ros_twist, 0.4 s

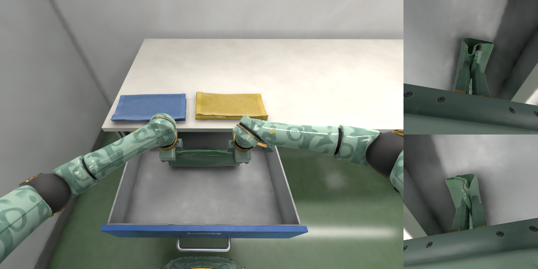R 502 -132 750, 20 1 -98, -98 1 -20, 7. L 507 111 752, 22 -1 -98, 98 0 22, 7. Base. Head 0 52. Camera 159 0 1322, 62 0 -79, 0 -100 0

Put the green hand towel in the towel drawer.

right_twist: {linear: {x: -0.057, y: 0.001, z: -0.049}, angular: {x: 0.00, y: 0.00, z: 0.00}}
right_gripper: {position: 0.005}
left_twist: {linear: {x: -0.058, y: 0.001, z: -0.048}, angular: {x: 0.00, y: 0.00, z: 0.00}}
left_gripper: {position: 0.006}
cmd_vel: {linear: {x: 0.000, y: 0.000}, angular: {z: 0.000}}
head: {pan: 0.00, tilt: 0.00}
